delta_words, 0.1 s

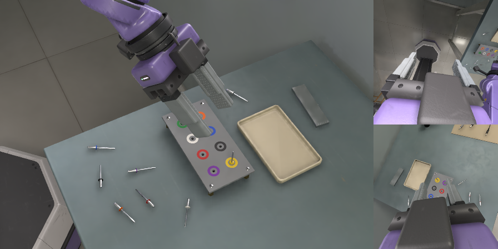R 34 531 404, 58 73 -36, -53 0 -85, 50. L -116 342 766, 0 100 0, 47 0 -88, 94. Camera 1499, 0 81 59, 100 0 0

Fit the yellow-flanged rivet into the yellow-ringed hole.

R left 7 up 20 away 4 tipaway 0 L right 1 near 1
